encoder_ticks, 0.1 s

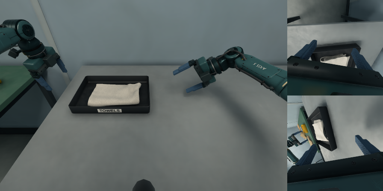R joints 78 35 -78 51 -50 70 -172, 632 -173 898, 13 78 -61, -1 -61 -79, 110. L joints 91 43 -84 54 90 -84 -93, 624 373 920, 18 -9 -98, 95 -23 20, 100. Torso joints 315. Base. Head 0 40. Camera 114 0 1253, 77 0 -64, 0 -100 0
2935,2448,1165,2623,1474,2842,92,110,3080,2540,1093,2663,3068,1087,986,100,315,0,0,2048,2048,2504

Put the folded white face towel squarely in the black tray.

2936,2448,1164,2623,1474,2842,92,110,3075,2533,1099,2680,3063,1099,928,95,315,0,0,2048,2048,2504
